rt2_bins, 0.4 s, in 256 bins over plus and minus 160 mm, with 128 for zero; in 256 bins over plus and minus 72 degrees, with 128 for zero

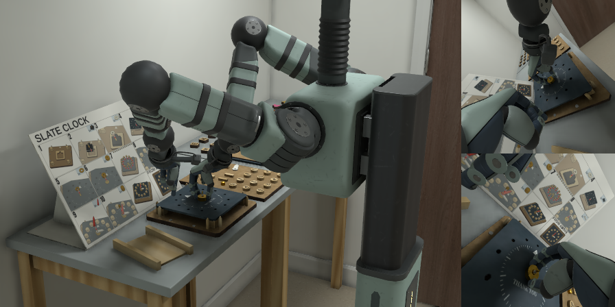R 406 -24 50, -1 -1 -100, 97 -25 0, 16, tips 4 25 103, 21 52 105, 5 55 105, -8 34 48. L 407 111 110, 1 0 -100, -42 91 0, 0, tips 18 -37 67, 14 -41 105, 5 -36 62, -8 -34 55. Base. Camera -424 1337 741, 45 -83 -34, -88 -48 0

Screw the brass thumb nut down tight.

0 128 128 128 128 128 127 195 126 121 130 129 132 129 128 133 129 128 128 128 128 128 128 128 128 128 255 128 128 128 128 128 128 128 128 128 128 128 128 128 128 128
